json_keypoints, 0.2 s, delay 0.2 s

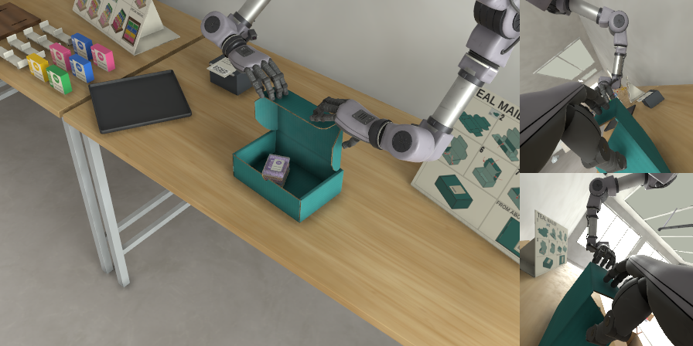R 79 -133 1038, -11 57 -82, -6 82 57, 78, tips 15 1 124, 25 94 125, 5 94 125, -15 94 121, -38 93 108. L 24 61 1039, 14 -63 -77, -17 75 -64, 78, tips 15 0 124, 25 -93 125, 5 -93 125, -15 -94 122, -38 -93 108. Base. Camera 757 937 1915, -38 -64 -67, -86 51 0
{"right": {"points": [91.7, -200.5, 1136.1, 82.1, -172.7, 1009.8, 76.1, -92.5, 1066.1], "thumb": [15.4, 0.7, 124.1], "index": [24.8, 93.6, 125.1], "middle": [5.0, 94.1, 125.3], "ring": [-15.0, 93.9, 121.4], "little": [-37.7, 92.7, 107.7]}, "left": {"points": [7.9, 136.1, 1131.2, 16.1, 97.3, 1007.8, 32.8, 24.1, 1070.9], "thumb": [15.1, -0.3, 124.2], "index": [24.7, -93.3, 125.5], "middle": [5.0, -93.5, 125.2], "ring": [-15.0, -93.5, 121.6], "little": [-37.6, -92.6, 107.8]}, "base": [0.0, 0.0, 0.000]}

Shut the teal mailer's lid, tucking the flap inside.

{"right": {"points": [87.6, -183.2, 1134.7, 77.9, -155.9, 1008.4, 71.9, -75.9, 1063.9], "thumb": [15.3, 1.1, 124.1], "index": [25.0, 93.9, 125.0], "middle": [5.0, 93.1, 124.8], "ring": [-15.3, 93.7, 121.5], "little": [-38.0, 92.6, 107.9]}, "left": {"points": [12.8, 118.5, 1130.2, 20.9, 80.1, 1006.6, 37.8, 6.5, 1069.8], "thumb": [15.2, -0.3, 124.2], "index": [24.8, -93.4, 125.5], "middle": [5.0, -93.3, 125.2], "ring": [-15.2, -93.9, 121.6], "little": [-37.3, -92.4, 108.4]}, "base": [0.1, 0.0, 0.000]}
